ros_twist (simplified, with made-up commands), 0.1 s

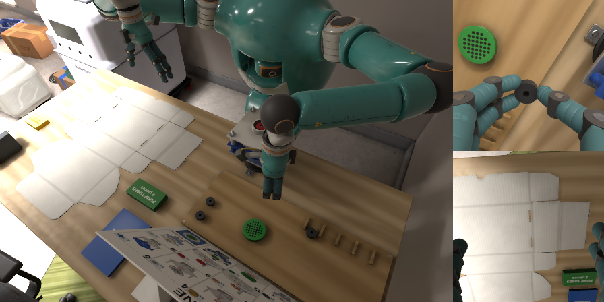R 439 -220 957, 0 0 -100, 0 100 0, 126, tips 0 -75 146, 12 74 147, -12 74 147. L 542 250 835, 1 0 -100, -90 -44 0, 15, tips 0 16 145, 12 -16 146, -12 -16 146. Base. Camera 882 392 1406, -51 -40 -77, -55 83 -7

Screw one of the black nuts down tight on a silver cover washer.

right_twist: {linear: {x: 0.000, y: 0.000, z: 0.000}, angular: {x: 0.00, y: 0.00, z: 0.00}}
right_gripper: {position: 0.126}
right_thumb: {thumb_x: 0.000, thumb_y: 0.000, thumb_z: 0.000}
right_index: {index_x: 0.000, index_y: 0.000, index_z: 0.000}
right_middle: {middle_x: 0.000, middle_y: 0.000, middle_z: 0.000}
left_twist: {linear: {x: -0.048, y: -0.042, z: 0.189}, angular: {x: 0.00, y: -0.02, z: 1.77}}
left_gripper: {position: 0.000}
left_thumb: {thumb_x: 0.000, thumb_y: 0.000, thumb_z: 0.000}
left_index: {index_x: 0.000, index_y: 0.000, index_z: 0.000}
left_middle: {middle_x: 0.000, middle_y: 0.000, middle_z: 0.000}
cmd_vel: {linear: {x: 0.000, y: 0.000}, angular: {z: 0.00}}
